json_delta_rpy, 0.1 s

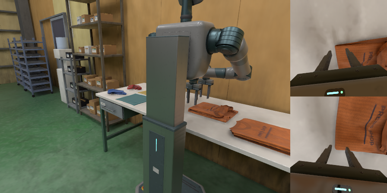R 394 114 881, 0 0 -100, -1 -100 0, 58. L 626 119 881, 0 0 -100, -2 -100 0, 59. Base. Camera -838 -567 1356, 68 68 -30, 71 -71 -1

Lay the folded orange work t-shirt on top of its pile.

{"right": {"position": {"x": 0.1, "y": -0.1, "z": -6.2}}, "left": {"position": {"x": -0.9, "y": 0.7, "z": -6.4}, "grip": 0.44}}
